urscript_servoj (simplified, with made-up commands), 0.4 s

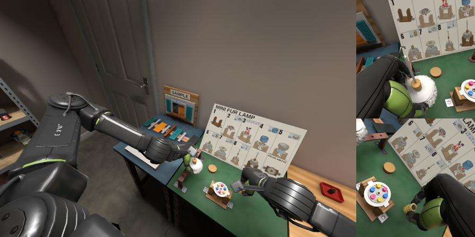R joints 57 40 -72 130 -145 87 -116, 404 -82 135, -1 0 -100, 96 29 -1, 4, tips 15 32 125, 16 59 126, 7 44 66, -10 42 59, -21 40 53. L joints 99 57 -121 136 -150 54 -64, 406 123 153, 4 -41 -91, -100 -8 -1, 32, tips 15 -13 124, 15 -77 125, 6 -44 64, -10 -42 57, -21 -41 52. Torso joints 451. Base. Camera 100 40 634, 71 36 -61, 46 -89 0
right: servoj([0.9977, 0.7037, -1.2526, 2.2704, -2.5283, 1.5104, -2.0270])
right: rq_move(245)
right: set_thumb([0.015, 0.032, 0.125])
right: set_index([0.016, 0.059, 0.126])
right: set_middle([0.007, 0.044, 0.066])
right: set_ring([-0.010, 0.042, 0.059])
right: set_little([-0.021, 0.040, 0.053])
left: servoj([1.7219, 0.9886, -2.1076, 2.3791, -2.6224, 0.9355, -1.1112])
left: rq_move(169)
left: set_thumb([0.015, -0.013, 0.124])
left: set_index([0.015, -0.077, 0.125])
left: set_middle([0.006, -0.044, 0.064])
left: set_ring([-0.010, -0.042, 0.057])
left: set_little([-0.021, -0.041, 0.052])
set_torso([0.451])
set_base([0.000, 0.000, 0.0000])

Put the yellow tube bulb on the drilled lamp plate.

right: servoj([1.0184, 0.4987, -1.3236, 2.2044, -2.5892, 1.5729, -1.9910])
right: rq_move(255)
right: set_thumb([0.016, 0.038, 0.123])
right: set_index([0.017, 0.052, 0.124])
right: set_little([-0.021, 0.040, 0.054])
left: servoj([1.7222, 0.9891, -2.1074, 2.3804, -2.6228, 0.9361, -1.1107])
left: rq_move(210)
left: set_thumb([0.015, -0.021, 0.123])
left: set_index([0.015, -0.070, 0.125])
left: set_middle([0.006, -0.044, 0.065])
left: set_ring([-0.011, -0.042, 0.058])
left: set_little([-0.021, -0.041, 0.053])
